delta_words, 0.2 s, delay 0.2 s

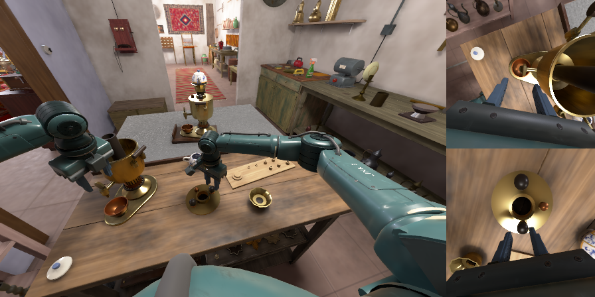R -43 486 386, 0 100 -1, -79 0 61, 35. L -368 343 288, -22 97 8, 34 0 94, 51. Base. Head -14 38. Camera 551, 0 62 79, 100 0 0

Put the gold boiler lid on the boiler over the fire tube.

R right 62 up 26 near 12 tipnear 4 cw 2 tipleft 3 L right 90 down 31 near 22 tipnear 2 cw 22 tipright 3 open 20 B500500500
